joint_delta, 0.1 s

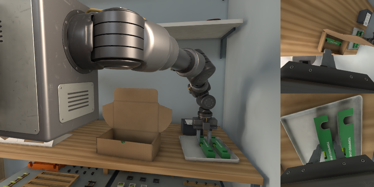R joints 86 27 -129 37 -56 28 -80, 664 -457 28, 7 1 -100, 19 -98 0, 39. L joints 111 31 -100 116 -58 7 7, 512 87 279, 19 -40 -89, 8 -90 42, 0. Torso joints 777. Base. Camera -276 -411 365, 95 29 -10, 29 -96 0

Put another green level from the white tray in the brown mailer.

R500499500499500501500490 L500500500499500501500500
